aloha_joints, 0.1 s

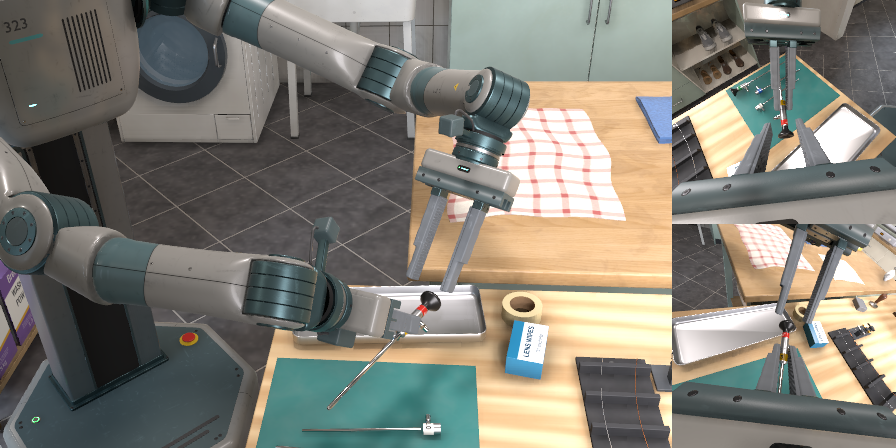R joints 68 -4 -43 37 -97 77 -85, 769 155 112, -6 75 -65, 95 25 21, 14. L joints 59 35 -38 74 -94 86 -50, 754 221 145, 16 -62 -77, -97 -26 0, 42. Torso joints 695. Camera 1357 -388 827, -66 49 -57, 63 78 -5
[1.033, 0.605, -0.666, 1.286, -1.643, 1.496, -0.868, 0.33, 1.180, -0.076, -0.752, 0.654, -1.693, 1.337, -1.476, 0.11, 0.695]

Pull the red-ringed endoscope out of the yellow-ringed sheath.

[1.026, 0.598, -0.671, 1.284, -1.650, 1.485, -0.869, 0.33, 1.179, -0.076, -0.752, 0.655, -1.692, 1.337, -1.476, 0.00, 0.695]
